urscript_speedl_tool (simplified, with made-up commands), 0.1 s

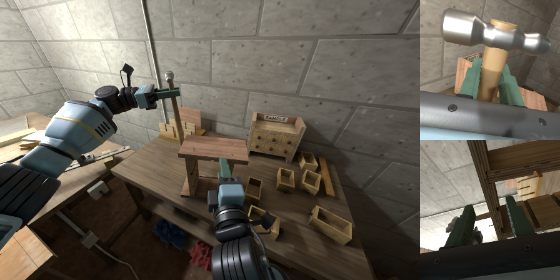R 35 290 277, -6 0 100, -4 100 0, 44. L -117 138 496, 97 -7 22, 23 0 -97, 24. Base. Head -4 35. Camera 1330, 0 57 82, 100 0 0

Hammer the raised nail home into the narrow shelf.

right: speedl(in_tool([0.000, 0.000, 0.000, 0.00, 0.00, 0.00]), a=5)
right: rq_move(154)
left: speedl(in_tool([0.000, 0.000, 0.000, 0.00, 0.00, 0.00]), a=5)
left: rq_move(205)
set_base([0.000, 0.000, 0.00])
set_head([0.00, 0.00])
